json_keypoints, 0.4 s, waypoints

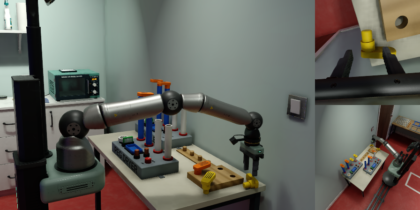R 735 -236 84, 4 -1 -100, 18 98 0, 54. Base. Camera -239 -1198 662, 46 86 -22, 89 -47 2
{"arm": {"points": [730.8, -235.6, 204.3, 728.5, -272.9, 84.4, 741.5, -199.8, 84.4]}, "base": [0.0, 0.0, 0.000]}

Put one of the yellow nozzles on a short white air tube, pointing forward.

{"arm": {"points": [733.2, -235.4, 137.9, 737.9, -274.2, 18.5, 750.2, -200.9, 18.3]}, "base": [0.0, 0.2, 0.000]}
